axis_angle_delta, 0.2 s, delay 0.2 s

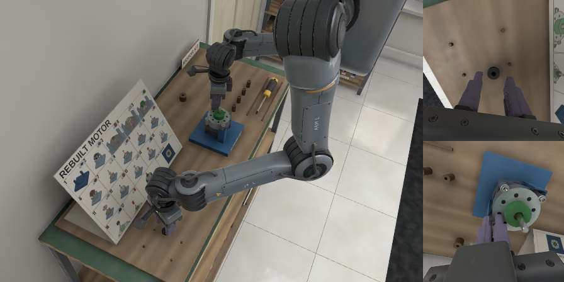R 308 -30 125, 0 0 -100, -44 90 0, 8. L 252 408 58, 0 0 -100, 91 -41 0, 37. Base. Camera -37 849 1087, 23 -59 -78, -90 -44 6

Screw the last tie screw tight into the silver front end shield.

right position: 0.0 0.0 0.0; rotation: 0.00 0.00 -1.00 54.3; gripper: 0.5
left position: 0.0 0.0 0.0
base: 0.0 0.0 0.0
